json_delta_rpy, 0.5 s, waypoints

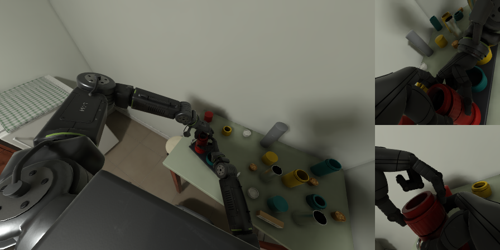R 477 94 90, 19 92 -35, 98 -20 0, 51, tips 13 7 104, 20 70 105, 6 71 105, -9 36 47, -18 35 42. L 476 95 134, -1 2 -100, -48 88 2, 52, tips 11 -7 104, 20 -72 105, 5 -72 105, -8 -34 50, -18 -33 45. Base. Head 23 52. Camera 122 30 678, 57 24 -78, 39 -92 0

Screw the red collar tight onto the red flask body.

{"right": {"position": {"x": 0.9, "y": 0.0, "z": 0.0}, "rotation": {"roll": -0.1, "pitch": 0.0, "yaw": 0.5}, "grip": 0.44, "thumb": {"thumb_x": 2.7, "thumb_y": 32.3, "thumb_z": -7.0}, "index": {"index_x": -1.3, "index_y": -15.7, "index_z": -1.8}, "middle": {"middle_x": -1.1, "middle_y": -14.9, "middle_z": -4.0}, "ring": {"ring_x": -0.2, "ring_y": 0.2, "ring_z": -0.1}, "little": {"little_x": 0.6, "little_y": 0.1, "little_z": 0.9}}, "left": {"position": {"x": 3.3, "y": 0.3, "z": 0.2}, "rotation": {"roll": -0.6, "pitch": -0.5, "yaw": -19.1}, "grip": 0.68, "thumb": {"thumb_x": -0.3, "thumb_y": 1.3, "thumb_z": 0.1}, "index": {"index_x": 0.3, "index_y": -1.1, "index_z": 0.1}, "middle": {"middle_x": 0.1, "middle_y": -2.3, "middle_z": 0.1}, "ring": {"ring_x": 0.0, "ring_y": 0.0, "ring_z": 0.7}, "little": {"little_x": 0.0, "little_y": 0.1, "little_z": 0.7}}, "base": {"forward": -0.2, "left": 0.1, "turn_left": 0.0}}
